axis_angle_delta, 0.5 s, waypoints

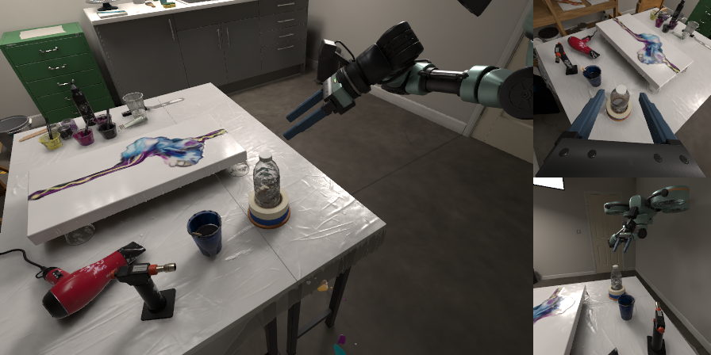R 509 52 1034, 75 7 -66, 9 -100 0, 64. Camera 430 580 1349, 19 -73 -66, -97 -22 -4

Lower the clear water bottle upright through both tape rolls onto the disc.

position: -0.2 0.0 0.3; rotation: 0.37 0.90 -0.24 0.1
